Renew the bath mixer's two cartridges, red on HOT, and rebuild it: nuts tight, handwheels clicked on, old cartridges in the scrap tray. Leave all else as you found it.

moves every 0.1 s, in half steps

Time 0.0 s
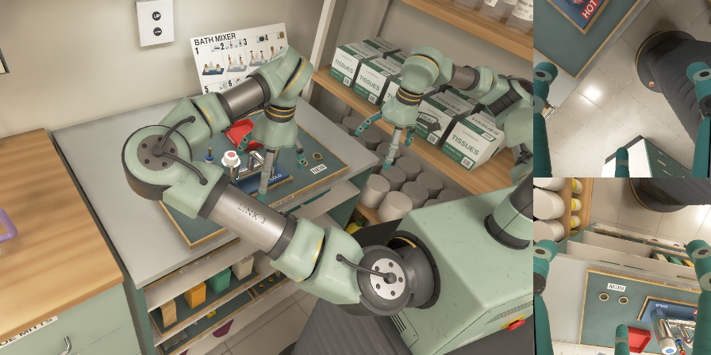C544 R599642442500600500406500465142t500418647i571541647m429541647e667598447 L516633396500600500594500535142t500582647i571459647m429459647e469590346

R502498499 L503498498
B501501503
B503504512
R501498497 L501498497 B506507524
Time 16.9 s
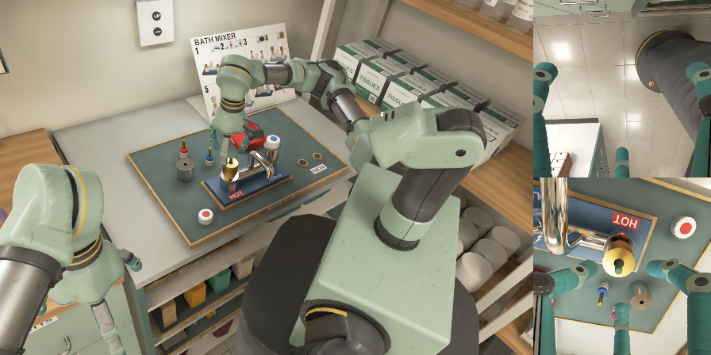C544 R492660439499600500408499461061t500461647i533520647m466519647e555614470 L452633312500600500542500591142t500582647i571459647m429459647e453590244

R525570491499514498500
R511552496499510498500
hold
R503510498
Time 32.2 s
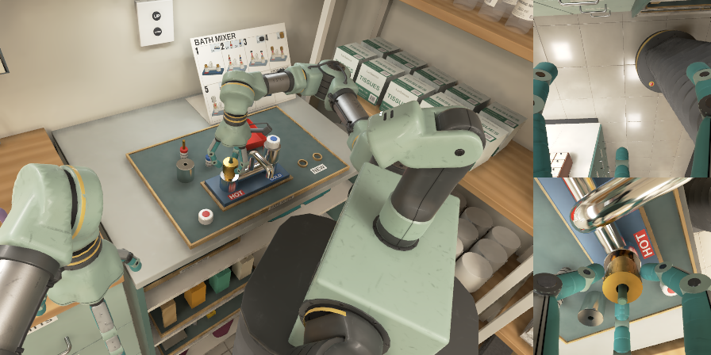C544 R495669438500600500468500405042t500471646i525515647m475515647e557614471 L452633312500600500542500591142t500582647i571459647m429459647e453590244

R502498499500490500500t500503499i495497498m505497498
R503498498500452500500t500508496i488493494m511494494
R502498499500406500500t500513494i483490491m516491491
R502496499500366500500t500510496i488492494m513494494e496470497
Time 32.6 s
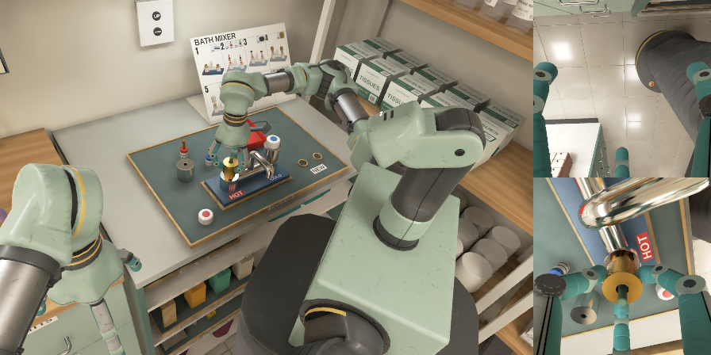C544 R495669438500600500478500402037t500473646i523514646m477512646e557613471 L452633312500600500542500591142t500582647i571459647m429459647e453590244

R502496499500344500500i488491494
R502496499501336502500
R502496499501332502500
R502496499501332502500
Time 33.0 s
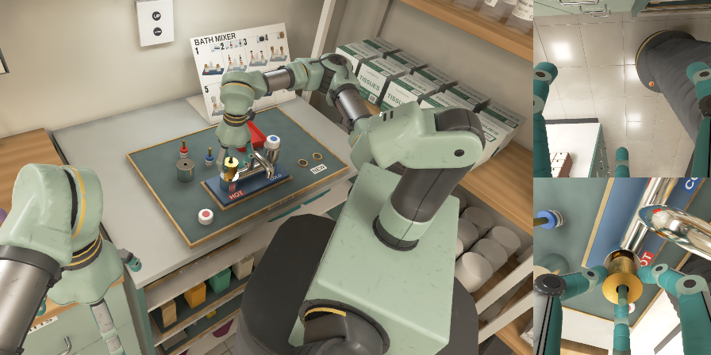C544 R495669438500600500561500421037t500474646i523514646m477513646e558609470 L452633312500600500542500591142t500582647i571459647m429459647e453590244

R502496499500330500500
R502496499500330500500
R502496499500330500500i489490495
R502496499500330500500
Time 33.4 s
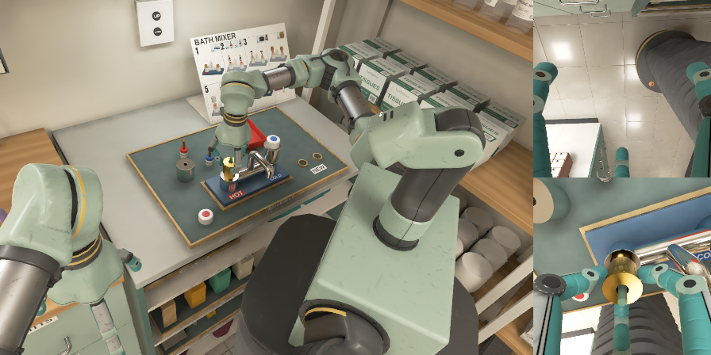C544 R495669438500600500599500485037t500474646i522514646m477513646e558606470 L452633312500600500542500591142t500582647i571459647m429459647e453590244

R502496499500330500500
R502496499500330500500
R502496499500330500500m513495495e492472493
R502496499500330500500t500510496i488489494m514494494
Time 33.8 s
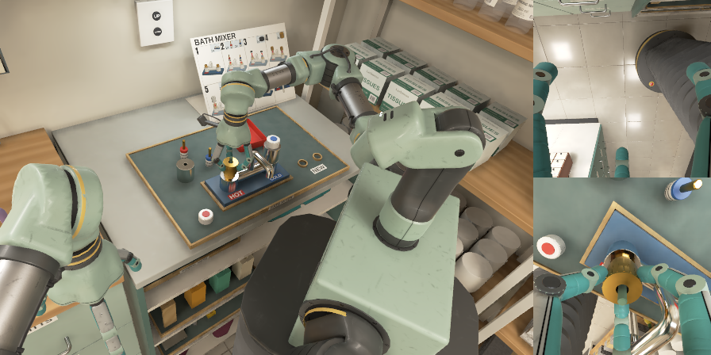C544 R495669438500600500568500574037t500474646i523514646m477513646e558602470 L452633312500600500542500591142t500582647i571459647m429459647e453590244

R502496499501330502500t500509496i489490494m513495495
R502496499501330502500t500510496i488490494m514494494
R502496499500330500500i489490494m513495495
R502496499500330500500i488490494m514494494
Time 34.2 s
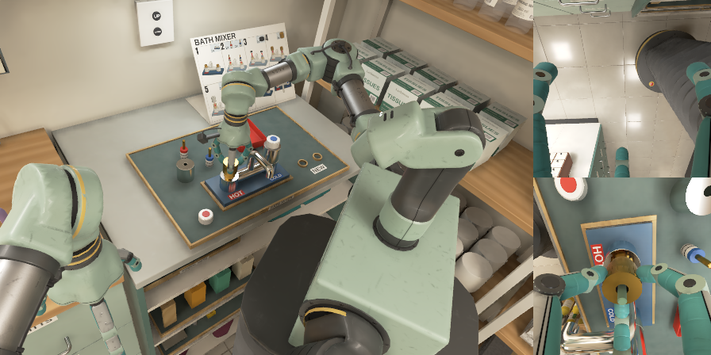C544 R495669438500600500498500600037t500473646i523513646m477513646e558599469 L452633312500600500542500591142t500582647i571459647m429459647e453590244

R501496497502330499500t500512495i486489493m515493493
R501496497500330500500t500514494i484488491m517491492
R501494497500338500500t500515494i483487491m518491492
R502494499500378500500
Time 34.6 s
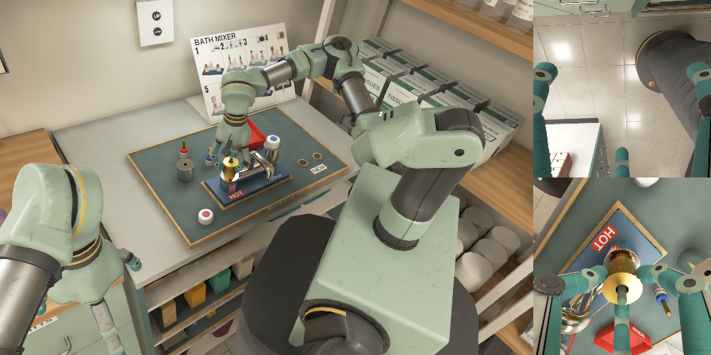C544 R495669438500600500422500563036t500474646i523513646m477513646e557596468 L452633312500600500542500591142t500582647i571459647m429459647e453590244

hold
hold
hold
R501496497500496500500
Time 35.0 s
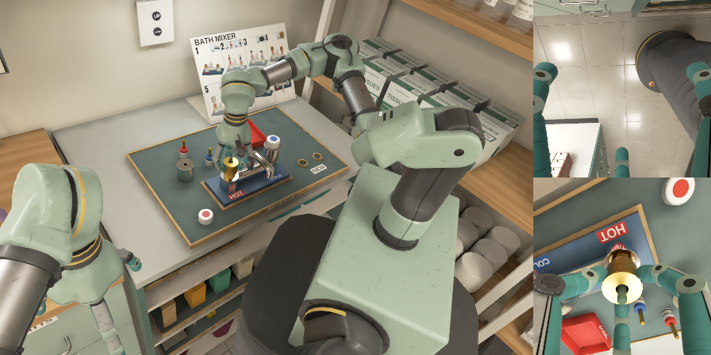C544 R495669438500600500403500526036t500473646i523513646m478512646e557595468 L452633312500600500542500591142t500582647i571459647m429459647e453590244

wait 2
Rt500511496i487490494m513493495
R501496497500502500500t500504499i495497499m505498499
Rt500499500i501500500m499500500
R502496499500510500500t500498500i502501500m499501500
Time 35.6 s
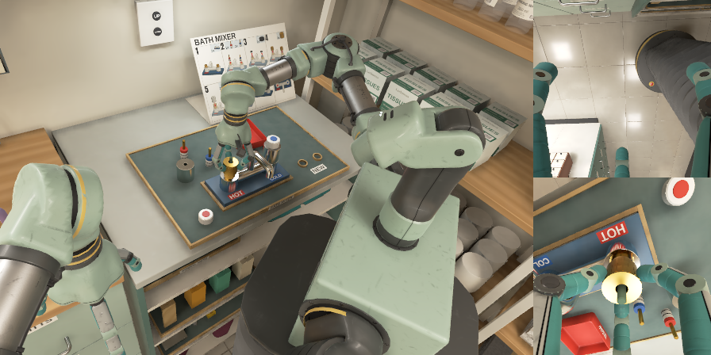C544 R495669438500600500403500526038t500472646i524513646m477513646e557595468 L452633312500600500542500591142t500582647i571459647m429459647e453590244

R502496499500548500500t500497500i503501500m498502500
R502496499500594500500i503502500m498502500e496504500
R503498498500634500500t500498500i502501500
R503498498500654500500m498501500
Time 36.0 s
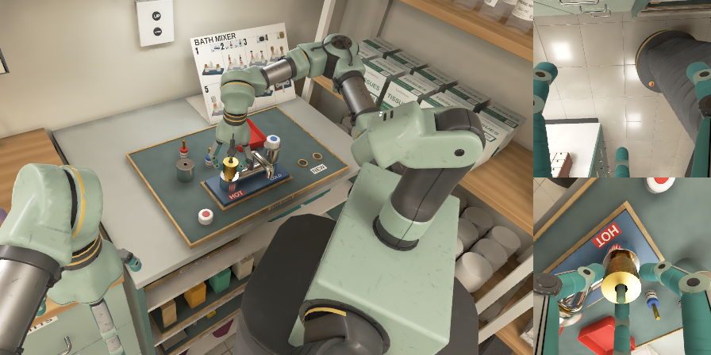C544 R495669438500600500418500557045t500469646i527515646m474515646e557596468 L452633312500600500542500591142t500582647i571459647m429459647e453590244

R503498498500664500500t500499500i501501500m498501500
R502498499500666500500t500499500m498501500
R502498499500668500500t500499500i502501500
R502498499500668500500t500499500i501501500m499501500
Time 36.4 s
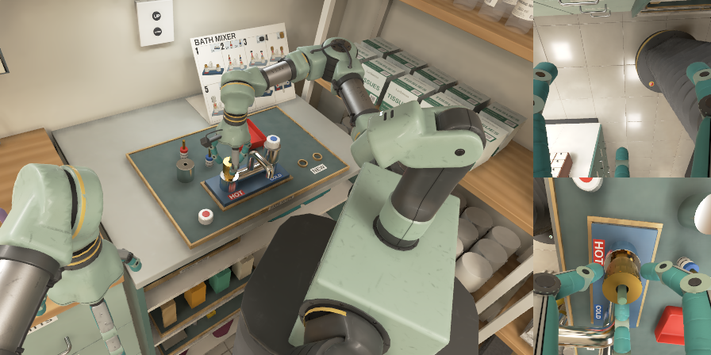C544 R495669438500600500488500599048t500468646i528516646m472516646e557599469 L452633312500600500542500591142t500582647i571459647m429459647e453590244

R502498499501670502500
R502498499501670502500
R502498499500670500500
R503498498500668500500e497518502
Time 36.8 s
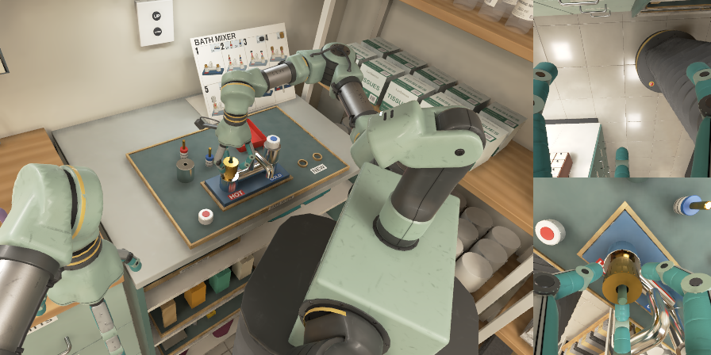C544 R495669438500600500560500580049t500467646i528516646m472516646e558602470 L452633312500600500542500591142t500582647i571459647m429459647e453590244

R502498499500668500500
R502496499500668500500
R502498499500668500500
R502496499500670500500
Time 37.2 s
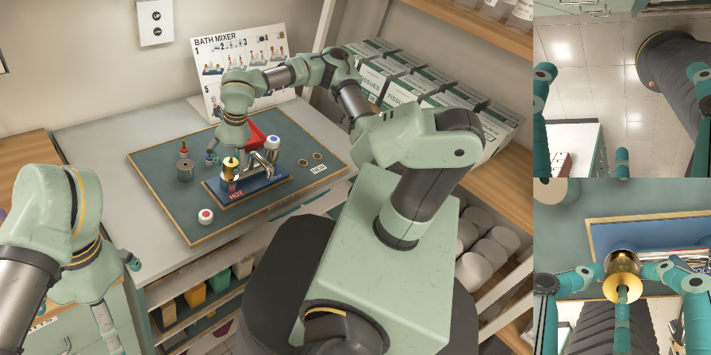C544 R495669438500600500600500507049t500467646i528516646m472516646e558605470 L452633312500600500542500591142t500582647i571459647m429459647e453590244

R502498499500670500500
R502498499500670500500
R503498498500668500500
R502498499500668500500e493522499
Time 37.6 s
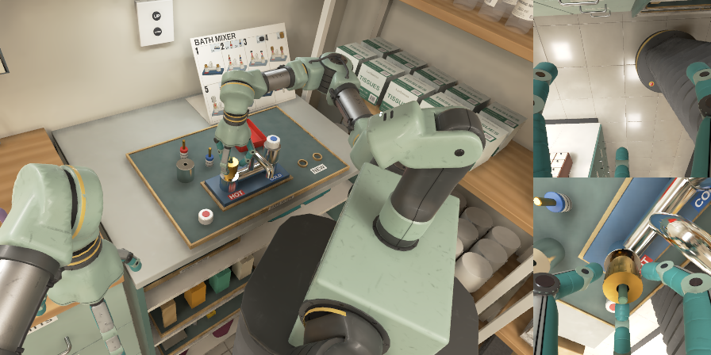C544 R495669438500600500569500428049t500467646i528516646m472516646e558609470 L452633312500600500542500591142t500582647i571459647m429459647e453590244

R502498499500668500500
R502498499500660500500
R502496499501620502500
R503498498500574500500
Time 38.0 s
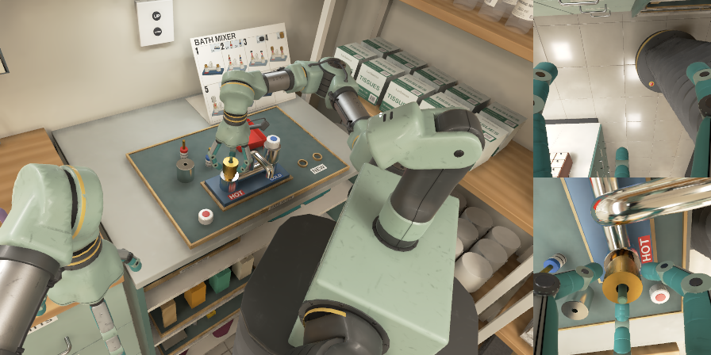C544 R495669438500600500484500401049t500467646i528516646m472516646e557612471 L452633312500600500542500591142t500582647i571459647m429459647e453590244

hold
hold
hold
hold
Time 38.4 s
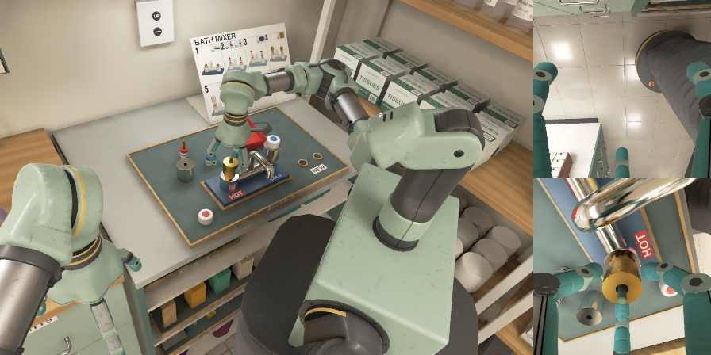C544 R495669438500600500470500405049t500467646i528516646m472516646e558613471 L452633312500600500542500591142t500582647i571459647m429459647e453590244

R502496499500498500500t500504500i497498500m503498500
Rt500511500i490494500m510494500
Rt500511500m510494500
R502498499500490500500t500503499i495497498m505497498
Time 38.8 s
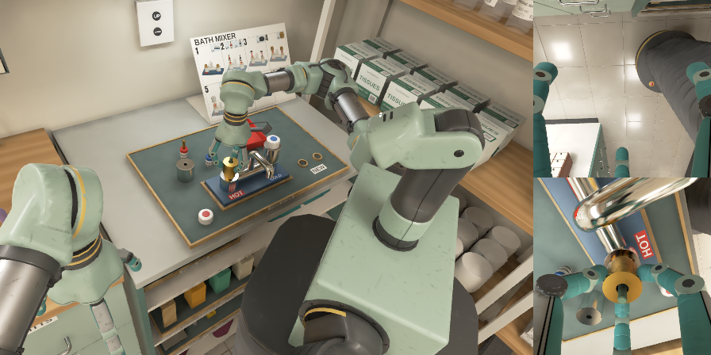C544 R495669438500600500470500404038t500473648i524514648m477514648e557613471 L452633312500600500542500591142t500582647i571459647m429459647e453590244

R502498499500452500500t500508496i489494494m510494494
R502500499500406500500t500513494i484490491m516490491
R502498499501366502500t500510496i488492494m513493494
R502496499501344502500
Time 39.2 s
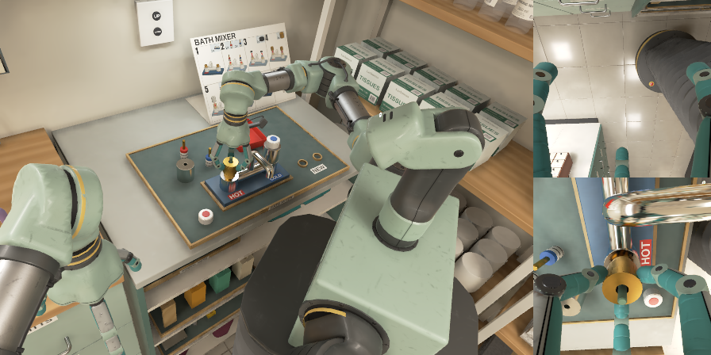C544 R495669438500600500505500400037t500474646i522514646m477513646e558612471 L452633312500600500542500591142t500582647i571459647m429459647e453590244

R502496499501336502500
R502496499500332500500m513494495
R502496499500330500500e495468496
R502496499500330500500
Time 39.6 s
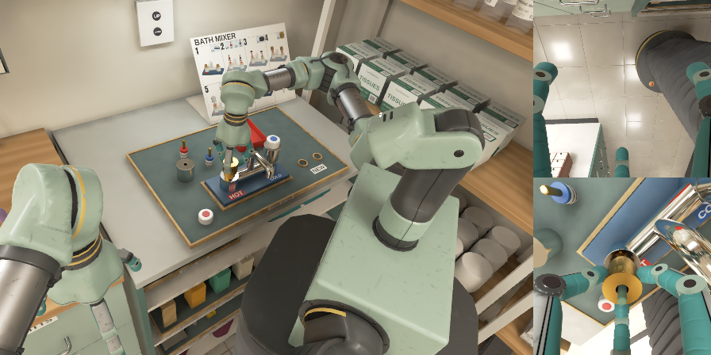C544 R495669438500600500584500446037t500474646i522514646m477513646e558608470 L452633312500600500542500591142t500582647i571459647m429459647e453590244

R502496499500330500500
R502496499500332500500i489491495
R502496499500332500500
R502496499500330500500
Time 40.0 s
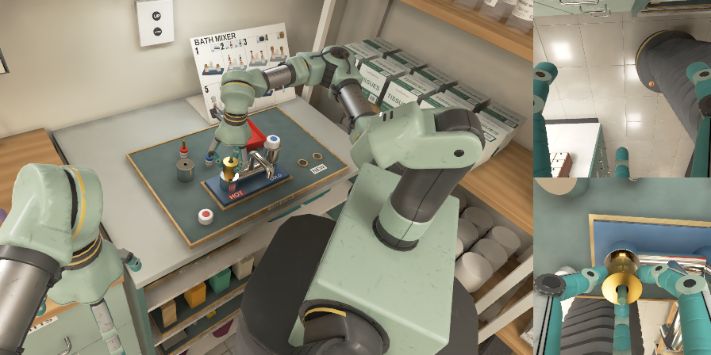C544 R495669438500600500598500519037t500474646i522513646m477513646e558604470 L452633312500600500542500591142t500582647i571459647m429459647e453590244

R502496499501330502500
R502496499501330502500
R502496499501330502500
R502496499502330499500
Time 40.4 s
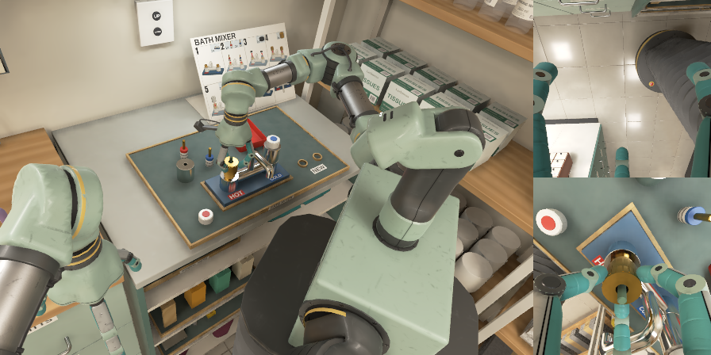C544 R495669438500600500549500587037t500473646i523513646m477513646e558601470 L452633312500600500542500591142t500582647i571459647m429459647e453590244

R502496499502330499500e492474493
R502496499502330499500
R502496499500330500500
R502496499500330500500t500511495i487491494m514492494
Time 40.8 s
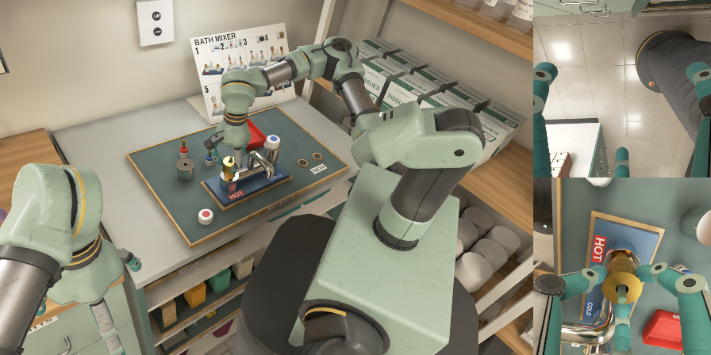C544 R495669438500600500464500593037t500473646i523512646m477514646e558597469 L452633312500600500542500591142t500582647i571459647m429459647e453590244

R502496499500332500500t500513495i485490493m516491493
R502496499500340500500t500515493i483489491m517489491
R502490499500380500500t500515494
R502484499500426500500
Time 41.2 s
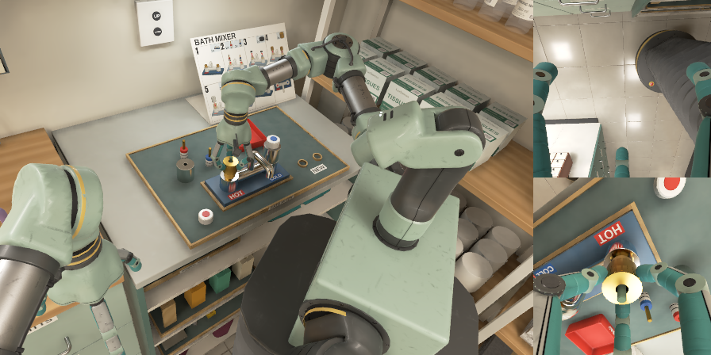C544 R495668438500600500405500532036t500474646i523512646m478513646e558595468 L452633312500600500542500591142t500582647i571459647m429459647e453590244

Rm516489492
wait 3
R501496497
hold
R501492497
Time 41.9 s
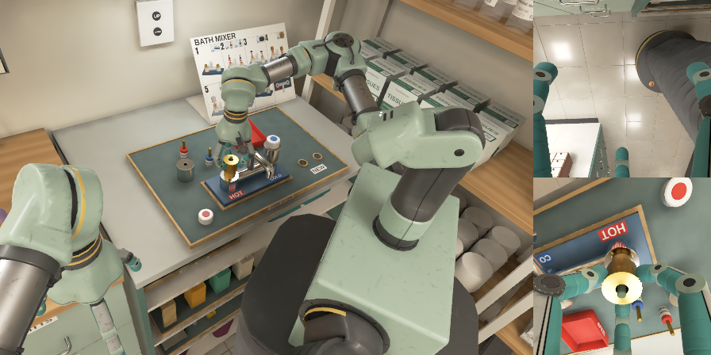C544 R495667438500600500403500524036t500474646i523512646m478513646e558594468 L452633312500600500542500591142t500582647i571459647m429459647e453590244

R503472498500508500500i482490492
R502444499502516499500
R501408497502522499500
R494390494500524500500
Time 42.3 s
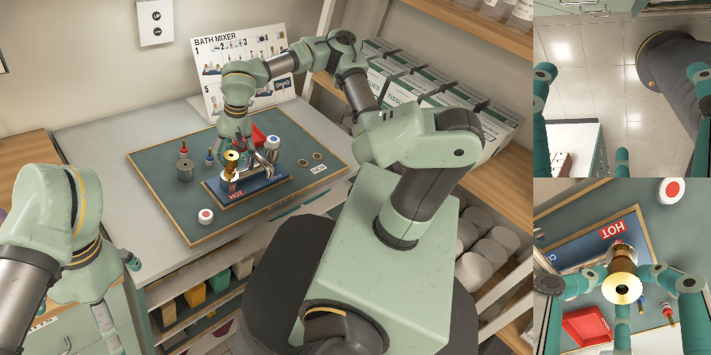C544 R495663438500600500404500528036t500474646i523512646m478513646e558591467 L452633312500600500542500591142t500582647i571459647m429459647e453590244

R471420482500526500500e472454479
R446470468500526500500
R418538456500526500500m516488492
R401592450500526500500
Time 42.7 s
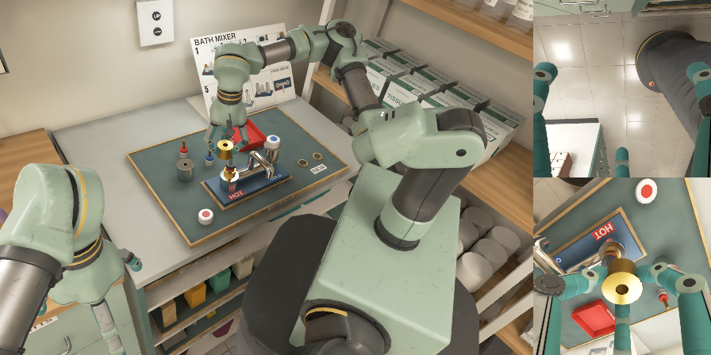C544 R490652436500600500408500540036t500474646i523512646m478513646e552586464 L452633312500600500542500591142t500582647i571459647m429459647e453590244

R398630449500526500500
R406648449500526500500
R425650459501526502500
R448640467499526503500
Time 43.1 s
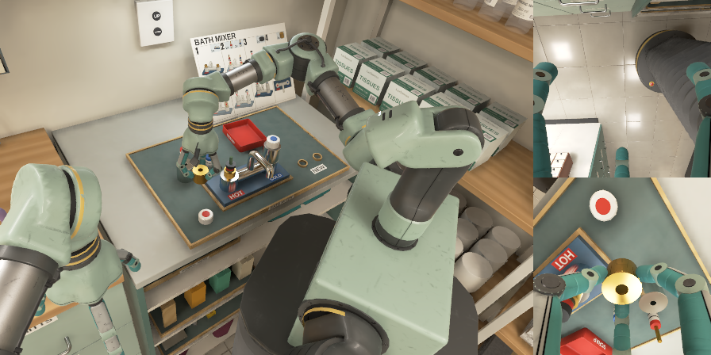C544 R475671428501600500415501552036t500474646i523512646m478513646e534597459 L451633312500600500542500591142t500582647i571459647m429459647e453590244

R471612482499526503500
R488580491499524503500
R496544497501518502500
hold
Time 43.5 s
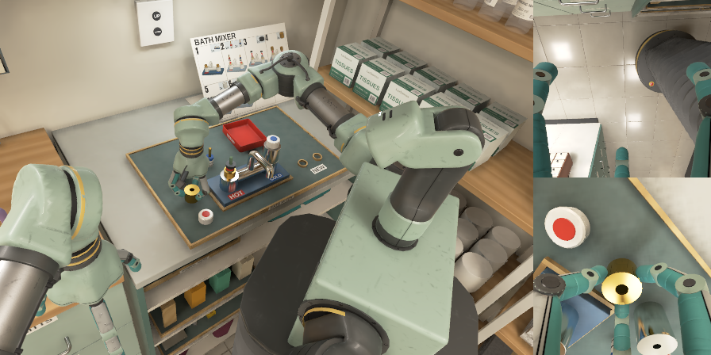C544 R470688425500600500422500563036t500474646i523512646m478513646e528606458 L452633312500600500542500591142t500582647i571459647m429459647e453590243

R502506499
hold
hold
hold
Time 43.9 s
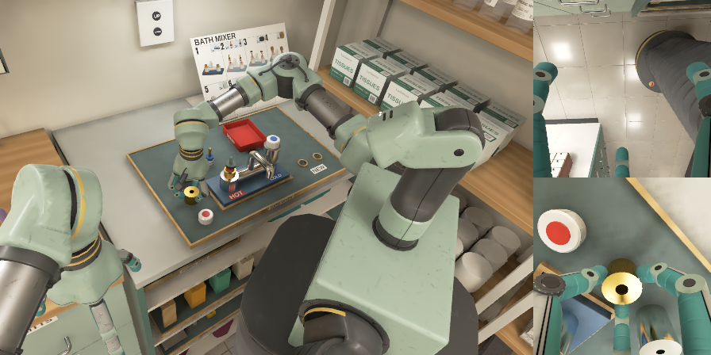C544 R470690425500600501424500565036t500474646i523512646m478513646e528607458 L452633312500600500542500591142t500582647i571459647m429459647e453590243

R503496501500502500500t500511496i487492494m512491494
Rt500504499i495497499m504497499
Rt500499500i501500500m499500500
R502492499t500498500i502501500m498501500
R502474499498500501500t500497500i503502500m498502500
